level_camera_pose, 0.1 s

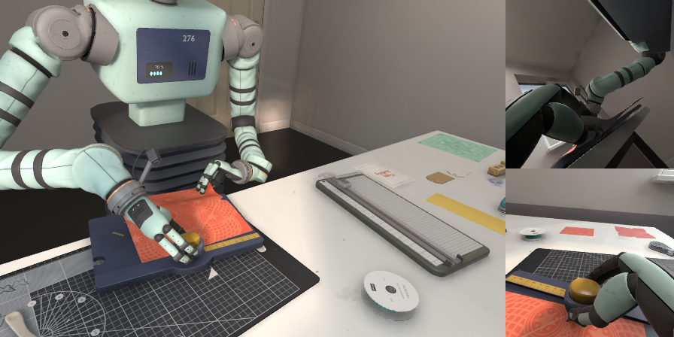R -88 370 448, 64 74 21, 39 -7 -92, 38, tips 13 14 104, 17 64 105, 4 64 105. L -97 387 675, -56 44 -70, 27 90 34, 0, tips 12 -33 105, 17 -41 105, 3 -38 106. Camera 1143, 3 43 90, 100 -7 0
R478593362564574521539493408038t500500500i500500500m500500500 L476597419444544430527590534000t500500500i500500500m500500500

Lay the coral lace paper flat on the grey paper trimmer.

R478593362564574521539493408023t500527492i500482496m500492498 L476596419t502485495i500508497m501504498
